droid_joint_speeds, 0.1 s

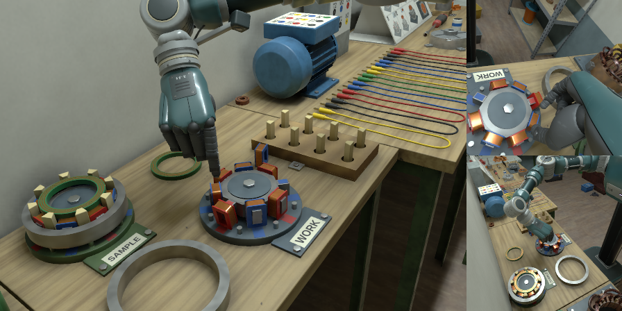R joints 93 12 -105 58 138 -88 -89, 534 34 98, -12 -10 -99, -67 74 1, 16, tips 15 25 124, 15 68 125, 7 45 63, -10 42 56, -22 42 51. Torso joints 605. Base. Camera 180 420 418, 54 -66 -51, -79 -60 -6

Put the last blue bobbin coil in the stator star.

[0.12, 0.82, -0.03, 0.89, -0.11, 0.74, 0.11, 0.77, 0.000, 0.000, 0.000, 0.000, 0.000, 0.000, 0.000, -0.012, 0.013, 0.000, 0.000, 0.000, -0.001, -0.012, 0.012, 0.017, 0.000, 0.000, 0.00]
